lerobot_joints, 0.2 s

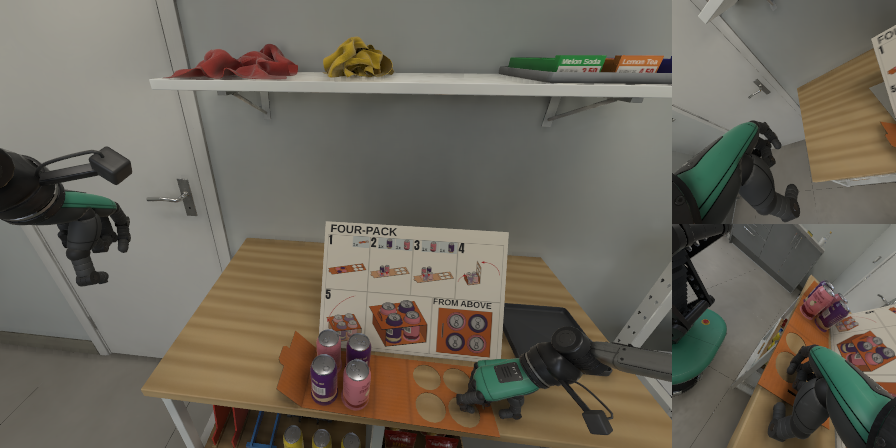R joints 66 74 -105 87 134 -41 -94, 374 -344 851, 0 0 -100, 26 96 0, 28, tips 16 17 107, 16 77 108, 6 44 74, -10 40 66, -21 39 59. L joints 56 59 -33 119 57 -97 45, 471 260 1205, -1 0 -100, -100 -9 1, 37, tips 15 -11 112, 15 -82 113, 6 -43 74, -10 -41 66, -21 -39 59. Torso joints 384. Base. Camera 98 -11 1467, 86 -11 -50, -12 -99 0
{"right_j1.pos": 65.8, "right_j2.pos": 73.8, "right_j3.pos": -104.7, "right_j4.pos": 87.3, "right_j5.pos": 134.0, "right_j6.pos": -41.3, "right_j7.pos": -94.3, "right_grip.pos": 29, "right_thumb_x.pos": 15.9, "right_thumb_y.pos": 17.1, "right_thumb_z.pos": 107.0, "right_index_x.pos": 16.1, "right_index_y.pos": 76.6, "right_index_z.pos": 107.7, "right_middle_x.pos": 6.2, "right_middle_y.pos": 43.8, "right_middle_z.pos": 74.0, "right_ring_x.pos": -9.6, "right_ring_y.pos": 40.1, "right_ring_z.pos": 65.8, "right_little_x.pos": -21.0, "right_little_y.pos": 39.4, "right_little_z.pos": 59.5, "left_j1.pos": 56.4, "left_j2.pos": 59.4, "left_j3.pos": -33.4, "left_j4.pos": 119.1, "left_j5.pos": 57.1, "left_j6.pos": -96.7, "left_j7.pos": 45.3, "left_grip.pos": 39, "left_thumb_x.pos": 15.2, "left_thumb_y.pos": -10.8, "left_thumb_z.pos": 112.4, "left_index_x.pos": 14.8, "left_index_y.pos": -82.3, "left_index_z.pos": 113.3, "left_middle_x.pos": 6.1, "left_middle_y.pos": -43.4, "left_middle_z.pos": 73.9, "left_ring_x.pos": -9.6, "left_ring_y.pos": -40.5, "left_ring_z.pos": 65.8, "left_little_x.pos": -21.1, "left_little_y.pos": -39.2, "left_little_z.pos": 59.2, "t1.pos": 383.6, "forward.pos": 0.0, "left.pos": 0.0, "turn_left.pos": 0.0}

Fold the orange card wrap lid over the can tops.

{"right_j1.pos": 64.3, "right_j2.pos": 72.6, "right_j3.pos": -104.3, "right_j4.pos": 85.7, "right_j5.pos": 135.1, "right_j6.pos": -40.6, "right_j7.pos": -95.9, "right_grip.pos": 29, "right_thumb_x.pos": 15.9, "right_thumb_y.pos": 16.8, "right_thumb_z.pos": 107.0, "right_index_x.pos": 16.1, "right_index_y.pos": 77.3, "right_index_z.pos": 107.7, "right_middle_x.pos": 6.2, "right_middle_y.pos": 43.8, "right_middle_z.pos": 74.1, "right_ring_x.pos": -9.7, "right_ring_y.pos": 40.1, "right_ring_z.pos": 65.6, "right_little_x.pos": -21.5, "right_little_y.pos": 39.3, "right_little_z.pos": 58.9, "left_j1.pos": 56.5, "left_j2.pos": 59.2, "left_j3.pos": -33.5, "left_j4.pos": 119.0, "left_j5.pos": 57.0, "left_j6.pos": -96.8, "left_j7.pos": 45.3, "left_grip.pos": 39, "left_thumb_x.pos": 14.6, "left_thumb_y.pos": -11.2, "left_thumb_z.pos": 111.9, "left_index_x.pos": 14.6, "left_index_y.pos": -82.6, "left_index_z.pos": 113.0, "left_middle_x.pos": 6.2, "left_middle_y.pos": -43.5, "left_middle_z.pos": 73.7, "left_ring_x.pos": -9.6, "left_ring_y.pos": -40.6, "left_ring_z.pos": 65.8, "left_little_x.pos": -20.9, "left_little_y.pos": -39.1, "left_little_z.pos": 59.3, "t1.pos": 383.6, "forward.pos": 0.0, "left.pos": 0.0, "turn_left.pos": 0.0}
